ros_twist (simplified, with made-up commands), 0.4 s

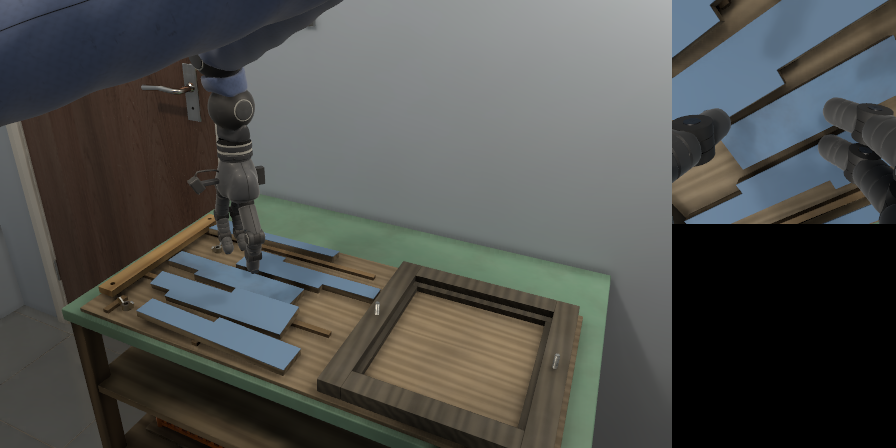R 653 -85 110, -4 -6 -100, 28 96 -7, 67, tips 0 -52 177, 15 38 178, -15 38 178. Base. Camera 133 -842 648, 63 62 -47, 71 -70 1

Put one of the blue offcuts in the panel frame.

twist: {linear: {x: -0.082, y: -0.021, z: 0.000}, angular: {x: 0.05, y: -0.02, z: -0.72}}
gripper: {position: 0.052}
thumb: {thumb_x: 0.000, thumb_y: 0.024, thumb_z: -0.005}
index: {index_x: 0.000, index_y: -0.016, index_z: -0.004}
middle: {middle_x: 0.000, middle_y: -0.016, middle_z: -0.004}
cmd_vel: {linear: {x: 0.000, y: 0.000}, angular: {z: 0.000}}
